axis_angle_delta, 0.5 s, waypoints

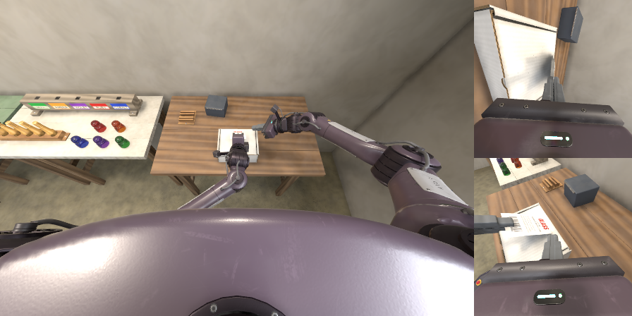R 622 -89 141, 35 74 -57, 90 -43 0, 0. L 554 -5 150, 85 0 -53, 53 0 85, 0. Base. Head 0 62. Camera 121 -2 770, 47 0 -88, 0 -100 0

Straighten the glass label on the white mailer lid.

right position: 0.5 4.5 -1.3
left position: -2.0 0.0 -3.7
base: 0.0 0.0 0.0
